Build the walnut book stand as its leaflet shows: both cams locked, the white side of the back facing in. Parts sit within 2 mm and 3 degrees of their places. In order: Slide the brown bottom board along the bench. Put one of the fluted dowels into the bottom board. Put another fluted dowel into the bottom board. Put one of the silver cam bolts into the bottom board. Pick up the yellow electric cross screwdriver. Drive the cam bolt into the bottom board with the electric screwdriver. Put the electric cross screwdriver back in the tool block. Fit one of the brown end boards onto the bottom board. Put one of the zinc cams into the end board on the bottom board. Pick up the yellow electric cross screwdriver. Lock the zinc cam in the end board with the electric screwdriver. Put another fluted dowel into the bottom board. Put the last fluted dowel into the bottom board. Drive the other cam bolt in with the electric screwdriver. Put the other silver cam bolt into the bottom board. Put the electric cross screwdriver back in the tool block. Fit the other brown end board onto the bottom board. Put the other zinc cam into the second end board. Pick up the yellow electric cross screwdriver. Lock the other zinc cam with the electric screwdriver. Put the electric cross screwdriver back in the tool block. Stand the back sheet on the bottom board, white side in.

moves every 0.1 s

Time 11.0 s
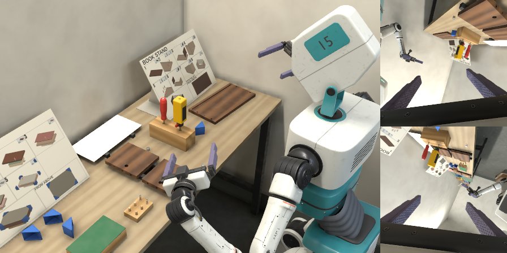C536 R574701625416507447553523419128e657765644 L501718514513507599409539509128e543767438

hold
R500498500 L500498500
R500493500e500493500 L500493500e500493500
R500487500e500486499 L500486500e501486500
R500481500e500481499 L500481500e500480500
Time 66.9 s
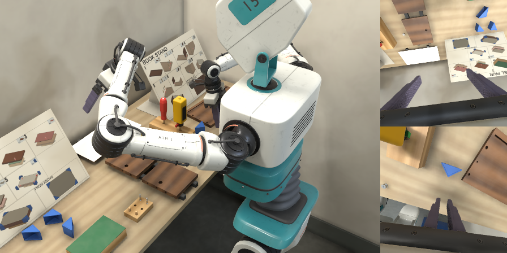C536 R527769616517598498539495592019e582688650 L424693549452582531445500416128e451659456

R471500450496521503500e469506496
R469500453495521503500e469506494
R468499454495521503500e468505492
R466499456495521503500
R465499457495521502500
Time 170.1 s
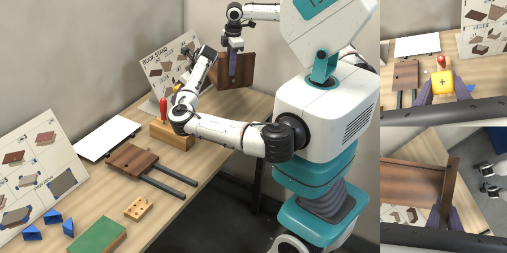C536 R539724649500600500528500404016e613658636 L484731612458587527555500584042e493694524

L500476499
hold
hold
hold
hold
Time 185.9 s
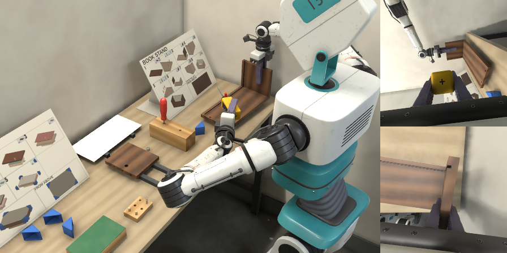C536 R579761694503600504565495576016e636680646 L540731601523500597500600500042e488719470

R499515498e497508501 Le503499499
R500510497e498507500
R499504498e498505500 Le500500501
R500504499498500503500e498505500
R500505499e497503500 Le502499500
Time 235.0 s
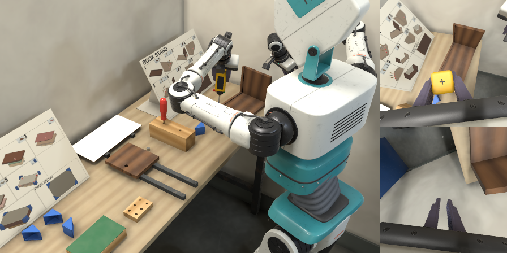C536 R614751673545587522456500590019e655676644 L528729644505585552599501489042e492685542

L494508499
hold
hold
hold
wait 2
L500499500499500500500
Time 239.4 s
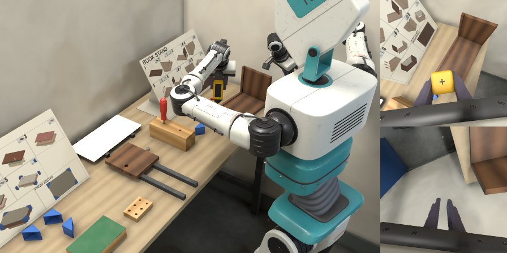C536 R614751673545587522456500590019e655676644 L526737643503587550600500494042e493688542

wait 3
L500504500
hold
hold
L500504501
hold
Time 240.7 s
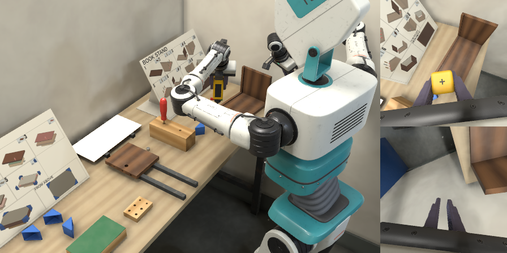C536 R614751673545587522456500590019e655676644 L526737643503587550600500494042e493688542

hold
hold
hold
hold
hold
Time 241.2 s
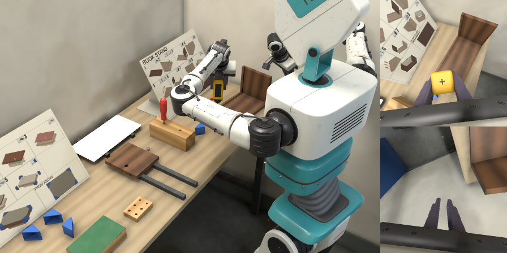C536 R614751673545587522456500590019e655676644 L526737643503587550600500494042e493688542

hold
hold
hold
hold
hold
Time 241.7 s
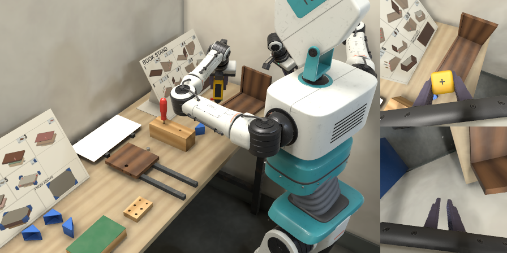C536 R614751673545587522456500590019e655676644 L526737643503587550600500494042e493688542

hold
hold
hold
hold
L501502500
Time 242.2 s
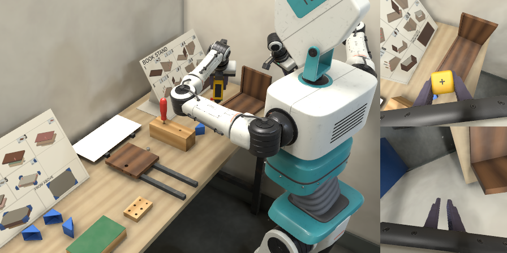C536 R614751673545587522456500590019e655676644 L526737643503587550600500494042e493688542

hold
hold
hold
hold
L501502501
hold
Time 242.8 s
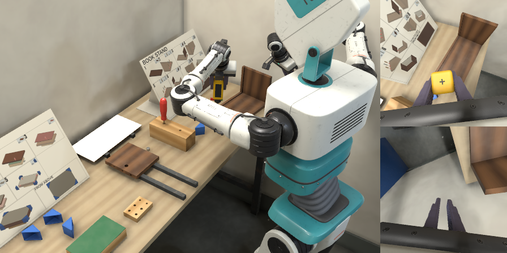C536 R613751673545587522456500590019e655676644 L527737643503587550600500494042e493688542

L501502501
hold
hold
hold
L500502501
hold
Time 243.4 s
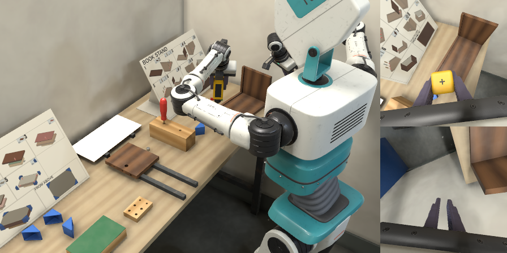C536 R613751673545587522456500590019e655676644 L527737643503587549600500494042e493688542

hold
L501502501
hold
hold
L500502502
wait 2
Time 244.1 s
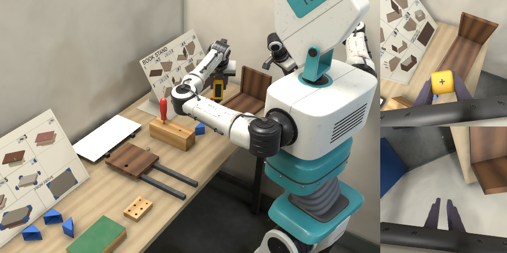C536 R614751673545587522456500590019e655676644 L526737643503587549600500494042e494688543

hold
hold
L501496501
L501489500
L501484501
L501484501501500500500
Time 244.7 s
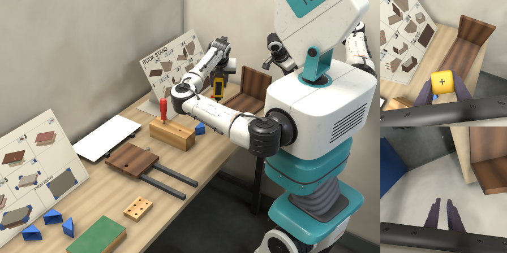C536 R613751673545587522456500590019e655676644 L527734644504587550600500494042e493687543

L500490500
L500496500
hold
hold
L500502499
L499506498
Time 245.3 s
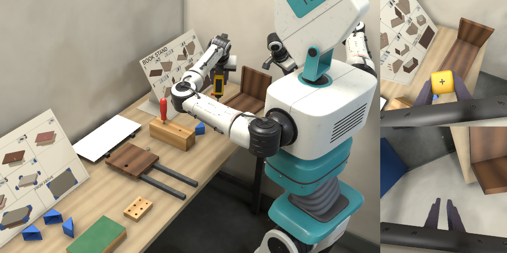C536 R613751673545587522456500590019e655676644 L527732644503587550600500494042e493686543

L499507498
L499506498
L500504499
hold
hold
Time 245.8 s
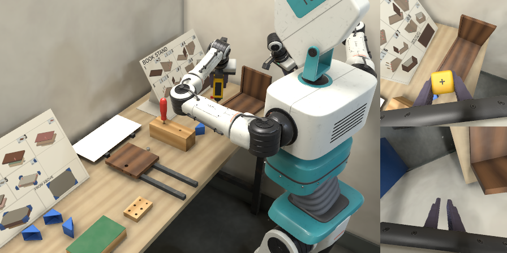C536 R613751673545587522456500590019e655676644 L527735643503587550600500494042e493688542

L500499499
hold
L500500499
L500502499
L500504500
L500504500
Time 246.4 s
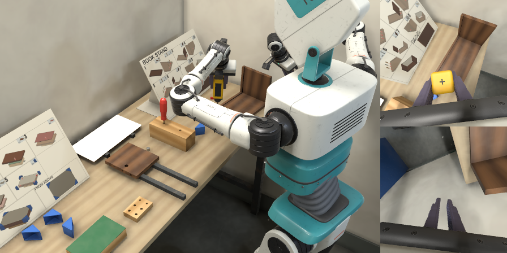C536 R613751673545587522456500590019e655676644 L526736643503587550600500494042e493689542

L500503500
L500501500
L500501500
L501502501
hold
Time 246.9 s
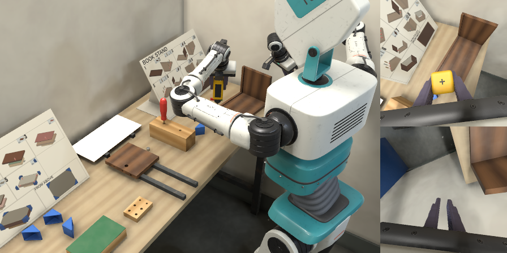C536 R613751673545587522456500590019e655676644 L526737643503587550600500494042e493689542

L500502500
hold
hold
hold
L500503501
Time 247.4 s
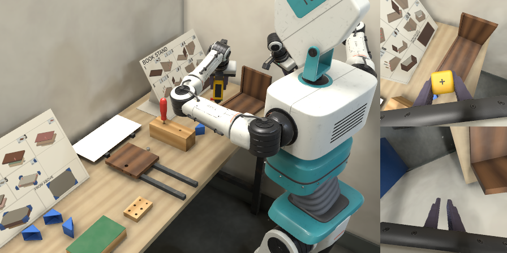C536 R613751673545587522456500590019e655676644 L526737643503587550600500494042e493689542

hold
hold
hold
L500504500
L500504501
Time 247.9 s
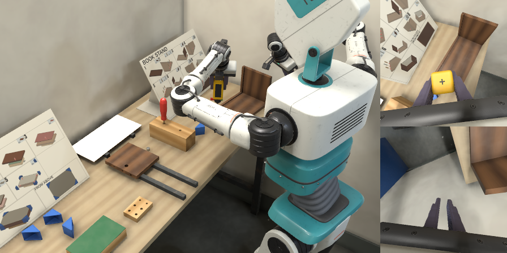C536 R614751673545587522456500590019e655676644 L527737643503587550600500494042e493689542

hold
hold
hold
hold
hold
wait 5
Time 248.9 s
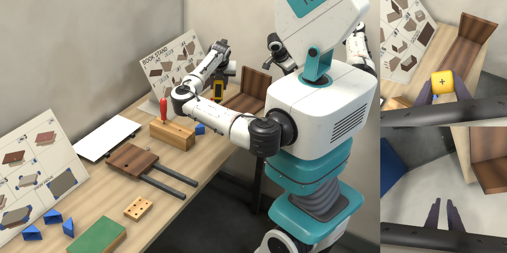C536 R614751673545587522456500590019e655676644 L527737643503587550600500494042e493689542

hold
hold
hold
hold
hold
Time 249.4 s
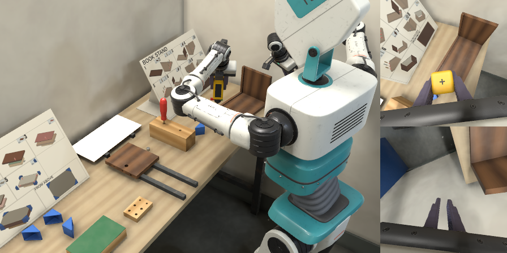C536 R614751673545587522456500590019e655676644 L527737643503587550600500494042e493689542

L500504500
hold
hold
hold
hold
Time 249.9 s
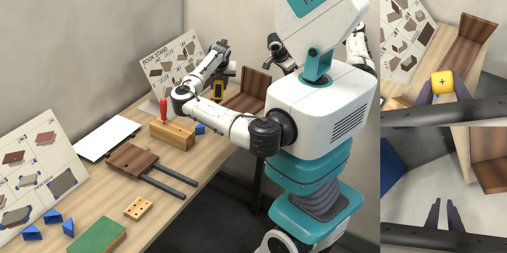C536 R614751673545587522456500590019e655676644 L527737643503587550600500494042e493689542

hold
hold
hold
hold
hold
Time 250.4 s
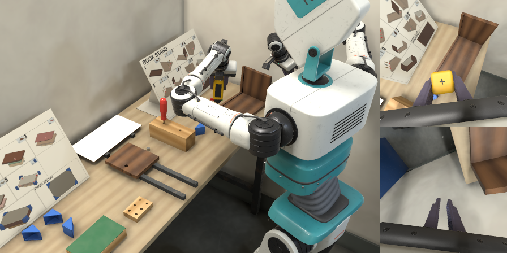C536 R614751673545587522456500590019e655676644 L527737643503587550600500494042e493689542

hold
hold
hold
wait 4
L501504500
hold
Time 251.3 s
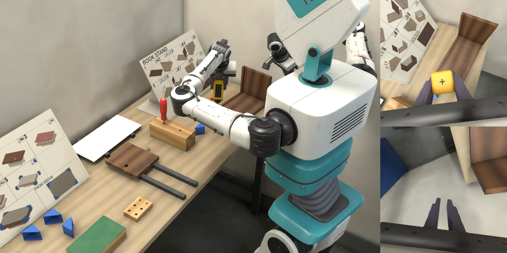C536 R613751673545587522456500590019e655676644 L527737643503587550600500494042e493689542

hold
hold
hold
L500504501
hold
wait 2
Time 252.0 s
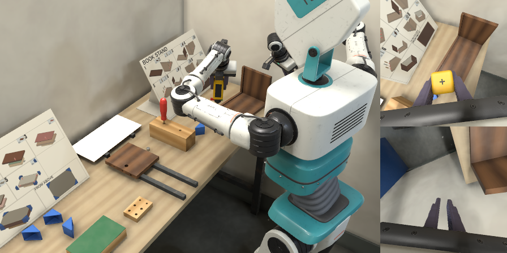C536 R614751673545587522456500590019e655676644 L527737643503587550600500494042e493689542

hold
hold
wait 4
L500497500
L500490500
L500484501e500489501
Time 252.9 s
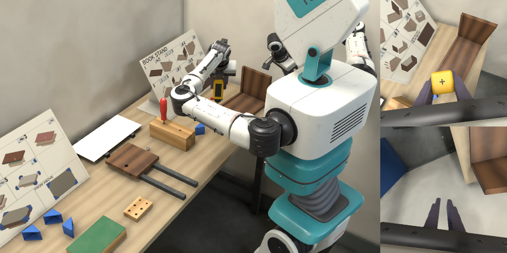C536 R613751673545587522456500590019e655676644 L527736643503587550600500494042e493688542

L500483501
L500490500
hold
L500499500
L500499500
hold
L500502499
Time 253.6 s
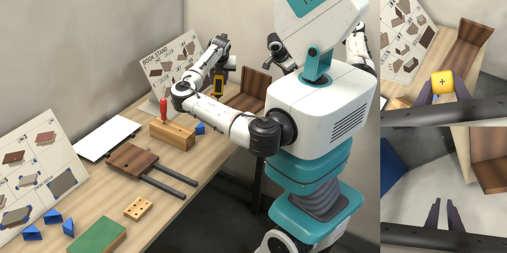C536 R613751673545587522456500590019e655676644 L527731644503587550600500494042e493685543

L500506499
L499508498
L499507498
L500503499499500500500
hold
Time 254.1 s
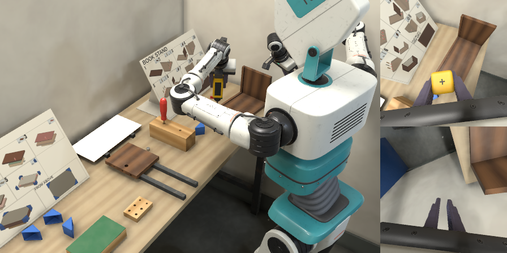C536 R613751673545587522456500590019e655676644 L526735643503587549600500494042e493687542

hold
hold
L500501499501500500500
L500503499
L500504499
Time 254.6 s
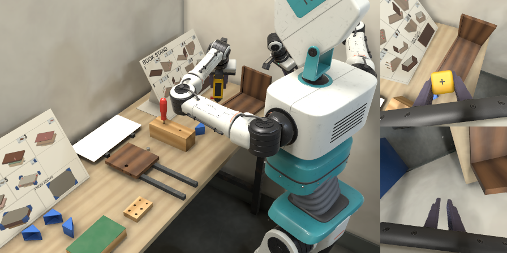C536 R613751673545587522456500590019e655676644 L526736643503587550600500494042e493688542

L501504500
L501503500
L501501501
L500503501
L500504501
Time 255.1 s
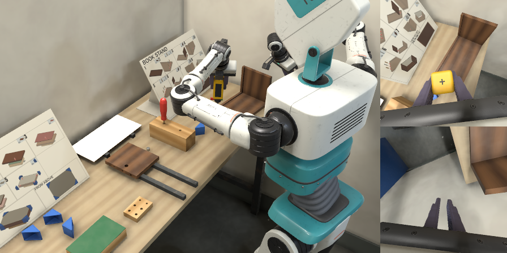C536 R613751673545587522456500590019e655676644 L527737643503587550600500494042e493688542

hold
hold
hold
hold
hold
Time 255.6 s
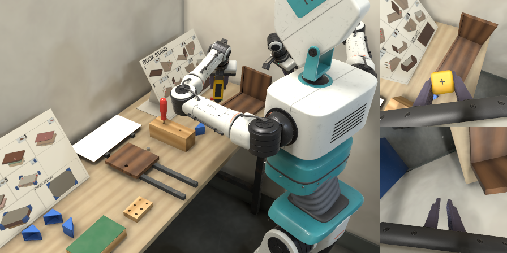C536 R614751673545587522456500590019e655676644 L527737643503587550600500494042e493688542

hold
hold
L501504501
hold
hold
L500505501
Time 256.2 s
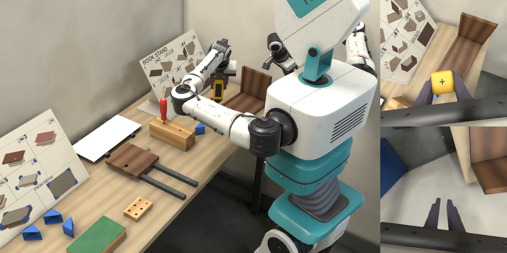C536 R614751673545587522456500590019e655676644 L527737643502587550600501494042e493688543

hold
hold
hold
hold
hold
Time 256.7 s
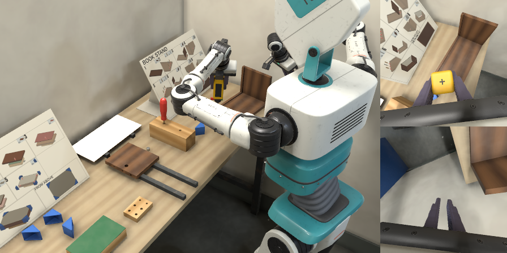C536 R614751673545587522456500590019e655676644 L527737643502587549600501494042e493688543

hold
hold
hold
hold
hold
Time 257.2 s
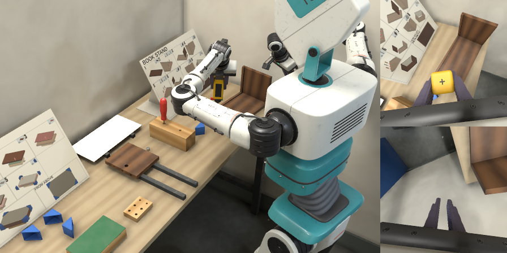C536 R614751673545587522456500590019e655676644 L527737643502587549600501494042e493688543

hold
hold
hold
hold
hold
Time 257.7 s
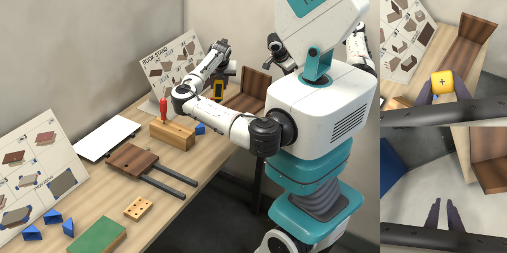C536 R614751673545587522456500590019e655676644 L527737643503587549600501494042e493688543

hold
hold
hold
hold
hold
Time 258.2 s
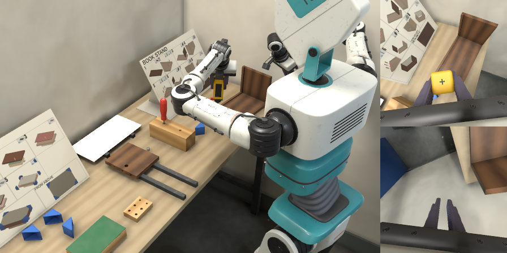C536 R614751673545587522456500590019e655676644 L527737643502587549600501494042e493688543

L501505501
hold
hold
hold
hold
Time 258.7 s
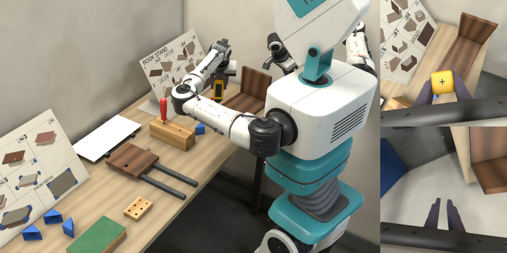C536 R614751673545587522456500590019e655676644 L527737643502587549600501494042e494688543

hold
hold
hold
hold
hold
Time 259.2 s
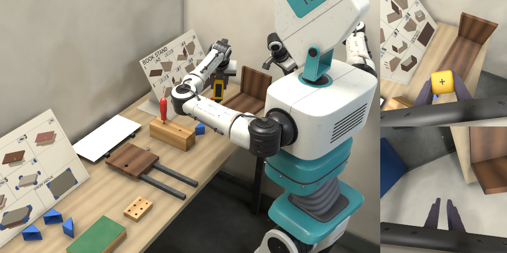C536 R614751673545587522456500590019e655676644 L527737643502587549600501494042e494688543

hold
hold
hold
L501503501
L501501501
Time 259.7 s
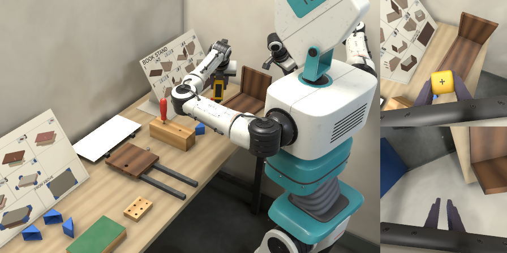C536 R613751673545587522456500590019e655676644 L527737643502587549600501494042e494688543

hold
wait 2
L502502501
L502502502
hold
hold
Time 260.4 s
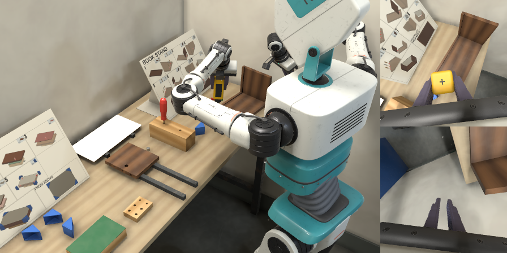C536 R613751673545587522456500590019e655676644 L527737644502587549600501494042e494688543

hold
L502503502
hold
L501504502
hold
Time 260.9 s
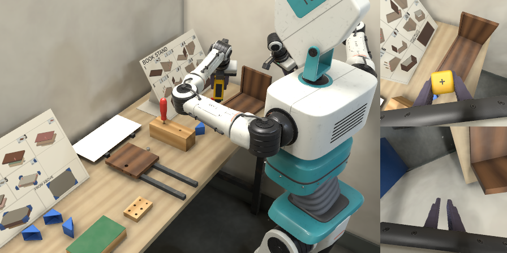C536 R614750673545587522456500590019e655676644 L527737644502587549600501494042e494688543

hold
hold
hold
hold
hold
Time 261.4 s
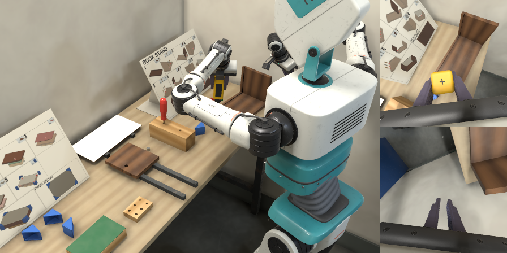C536 R614751673545587522456500590019e655676644 L527737644502587549600501494042e494688543

hold
hold
L501497501
L500490500
L500484500
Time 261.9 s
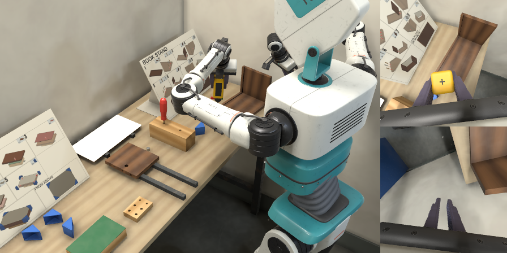C536 R613751673545587522456500590019e655676644 L527735644503587550600500494042e494688543

L499482500
L499489500
L499496500
hold
L499499500501500500500
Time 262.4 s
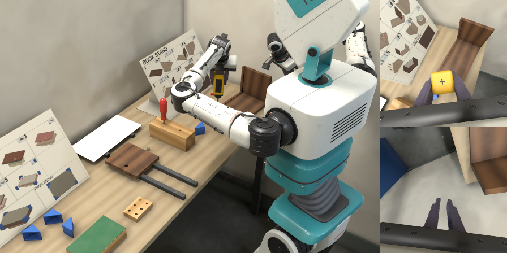C536 R613751673545587522456500590019e655676644 L527731644503587550600500494042e494686543

hold
L500499499
hold
hold
L500503499499500500500
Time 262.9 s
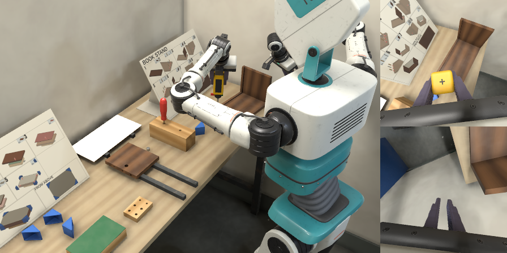C536 R613751673545587522456500590019e655676644 L527731644503586550600500494042e493686542

L500506499
L500508499
L500507498
L500504498
L500501500
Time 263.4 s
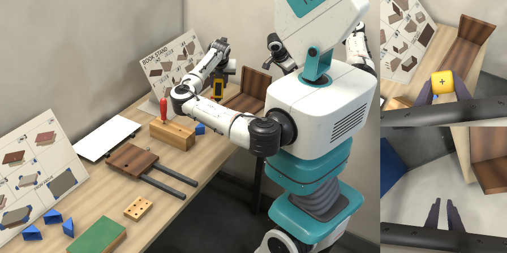C536 R613751673545587522456500590019e655676644 L527735643503587550600500494042e493688542

hold
hold
L500500499
L500502499
L499503500e499498499
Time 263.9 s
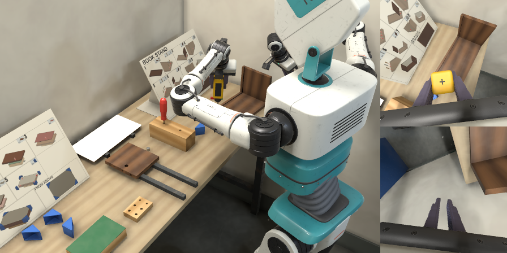C536 R613751673545587522456500590019e655676644 L527736643503587550600500494042e493689542

L500503500
L500502500
L500503500
L500504500
L500504501
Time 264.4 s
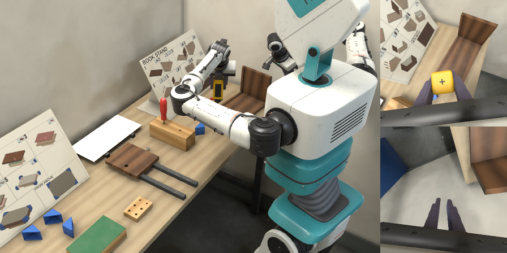C536 R614751673545587522456500590019e655676644 L526737643503587550600500494042e493688542

hold
hold
hold
hold
L500505501
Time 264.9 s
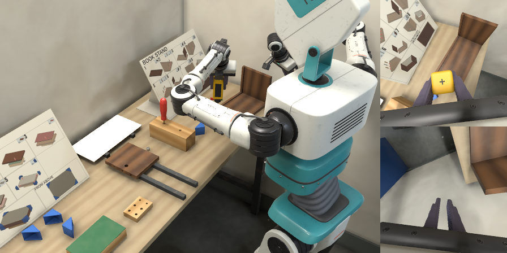C536 R614751673545587522456500590019e655676644 L526737643503587549600500494042e493688542

L500506501
hold
hold
hold
hold
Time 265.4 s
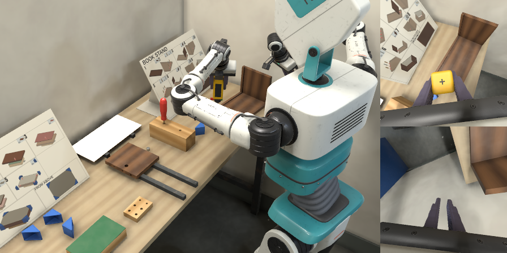C536 R614751673545587522456500590019e655676644 L526737643503587549600500494042e493688542

hold
hold
hold
hold
hold
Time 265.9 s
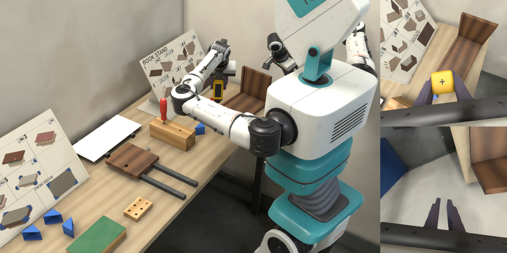C536 R614751673545587522456500590019e655676644 L526737643503587549600500494042e493688542

hold
hold
hold
hold
hold
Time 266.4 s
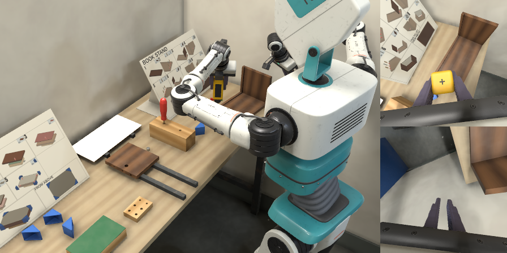C536 R614751673545587522456500590019e655676644 L526737643503587549600500494042e493688542

hold
hold
hold
hold
hold
